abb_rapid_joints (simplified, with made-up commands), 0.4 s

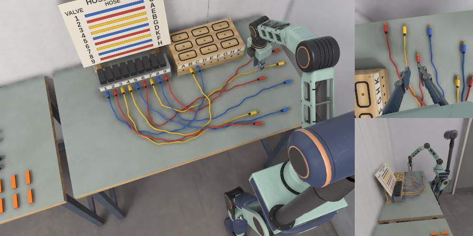R joints 8 35 5 93 -18 51 88, 567 -94 105, 3 -19 -98, -99 -16 0, 26. Torso joints 380. Base. Camera -152 506 1295, 44 -12 -89, -33 -95 -3
MoveAbsJ [8.5,35.2,5.5,93.2,-17.9,50.7,88.2], v10, fine, tool0;
g_MoveTo 25.5;
Set_torso [380.3];
Set_base [0.0,0.0,0.0];

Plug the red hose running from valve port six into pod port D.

MoveAbsJ [9.2,36.8,2.2,94.7,-16.9,48.4,93.7], v150, fine, tool0;
Set_base [0.1,0.0,0.0];
